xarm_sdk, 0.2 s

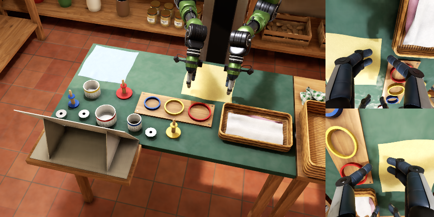R 544 -93 91, 3 0 -100, -100 0 -3, 33, tips 0 -26 146, 12 24 147, -12 24 147. L 545 92 91, 3 0 -100, 100 0 3, 33, tips 0 25 145, 12 -25 146, -12 -24 146. Base. Camera 1643 17 1187, -63 -14 -76, -23 97 1
right.set_servo_cartesian([543.7, -92.6, 90.9, -178.5, 0.1, -90.0])
right.set_gripper_position(222)
right.move_thumb(0.0, -25.8, 145.7)
right.move_index(11.5, 24.2, 146.8)
right.move_middle(-11.5, 24.1, 146.6)
left.set_servo_cartesian([544.5, 91.7, 91.3, 178.3, 0.1, 89.9])
left.set_gripper_position(221)
left.move_thumb(0.0, 25.5, 145.4)
left.move_index(11.5, -24.7, 146.3)
left.move_middle(-11.5, -24.1, 146.1)
base.move(0.0, 0.0, 0.0)

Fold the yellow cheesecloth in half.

right.set_servo_cartesian([534.7, -94.9, 72.0, -179.6, 0.1, -90.0])
right.set_gripper_position(226)
right.move_thumb(0.0, -26.3, 145.6)
right.move_index(11.5, 24.8, 146.7)
right.move_middle(-11.5, 24.6, 146.5)
left.set_servo_cartesian([536.0, 88.0, 72.0, 179.4, 0.1, 89.9])
left.set_gripper_position(226)
left.move_thumb(0.0, 25.9, 145.4)
left.move_index(11.5, -25.4, 146.1)
left.move_middle(-11.5, -24.6, 145.9)
base.move(0.0, -0.1, 0.0)
